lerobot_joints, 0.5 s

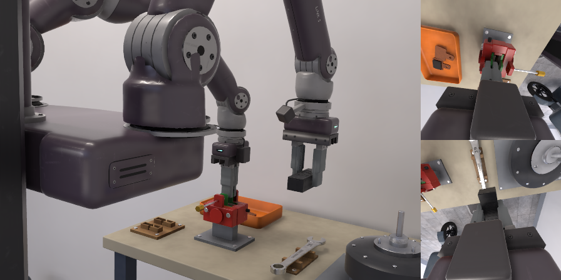R joints 10 17 38 96 1 28 -12, 415 -251 211, 0 1 -100, 1 -100 -1, 31. L joints -25 50 34 56 0 41 -65, 502 -17 121, 0 0 -100, -100 0 0, 4. Torso joints 820. Base. Camera -443 -603 427, 81 56 -16, 57 -82 4
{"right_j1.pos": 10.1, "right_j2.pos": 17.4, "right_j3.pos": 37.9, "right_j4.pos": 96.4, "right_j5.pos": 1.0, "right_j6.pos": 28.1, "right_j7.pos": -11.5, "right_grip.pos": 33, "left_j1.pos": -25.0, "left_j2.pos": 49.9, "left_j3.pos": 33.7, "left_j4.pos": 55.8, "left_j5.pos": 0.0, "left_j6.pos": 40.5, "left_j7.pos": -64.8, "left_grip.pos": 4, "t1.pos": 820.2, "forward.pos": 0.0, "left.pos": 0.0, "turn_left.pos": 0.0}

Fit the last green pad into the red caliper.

{"right_j1.pos": 10.1, "right_j2.pos": 17.4, "right_j3.pos": 37.9, "right_j4.pos": 96.4, "right_j5.pos": 1.0, "right_j6.pos": 28.1, "right_j7.pos": -11.5, "right_grip.pos": 0, "left_j1.pos": -24.9, "left_j2.pos": 50.6, "left_j3.pos": 33.7, "left_j4.pos": 55.4, "left_j5.pos": 0.0, "left_j6.pos": 40.2, "left_j7.pos": -65.0, "left_grip.pos": 0, "t1.pos": 820.2, "forward.pos": 0.0, "left.pos": 0.0, "turn_left.pos": 0.0}
